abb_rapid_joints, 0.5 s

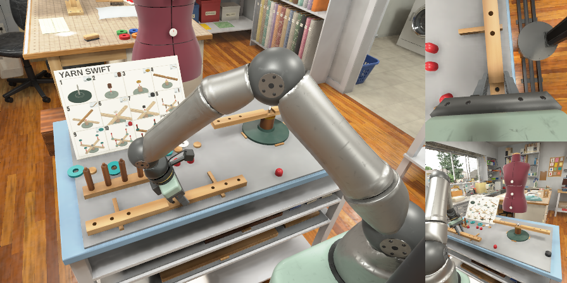R joints -39 44 9 95 -27 63 -25, 432 304 42, 2 -42 -91, -100 1 -3, 33. Torso joints 507. Base. Camera -119 496 714, 70 -36 -62, -42 -91 5
MoveAbsJ [-39.1,43.6,9.3,95.0,-27.2,63.0,-25.2], vmax, fine, tool0;
g_MoveTo 33.5;
Set_torso [506.7];
Set_base [0.0,0.0,0.0];

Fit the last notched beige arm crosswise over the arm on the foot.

MoveAbsJ [-55.3,38.5,-2.8,107.5,-45.8,50.9,4.6], vmax, fine, tool0;
g_MoveTo 23.3;
Set_base [0.1,0.0,0.0];
